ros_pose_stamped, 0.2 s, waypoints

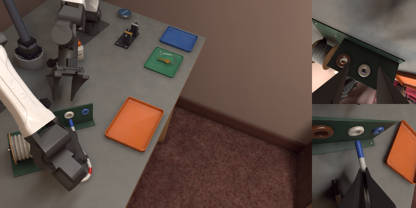R 361 -217 63, -3 69 -72, 58 61 55, 8. L 252 -124 71, 41 -62 -67, 64 72 -28, 52. Camera 710 -625 802, -20 65 -73, 88 45 16
right_pose: {position: {x: 0.3605, y: -0.2175, z: 0.0629}, orientation: {x: -0.275, y: -0.887, z: -0.349, w: 0.127}}
right_gripper: {position: 0.0081}
left_pose: {position: {x: 0.2517, y: -0.1240, z: 0.0706}, orientation: {x: 0.273, y: 0.871, z: -0.259, w: 0.316}}
left_gripper: {position: 0.0520}

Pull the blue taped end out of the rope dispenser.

right_pose: {position: {x: 0.3556, y: -0.2130, z: 0.0654}, orientation: {x: -0.275, y: -0.887, z: -0.349, w: 0.127}}
right_gripper: {position: 0.0031}
left_pose: {position: {x: 0.2559, y: -0.1309, z: 0.0675}, orientation: {x: 0.271, y: 0.870, z: -0.259, w: 0.319}}
left_gripper: {position: 0.0450}
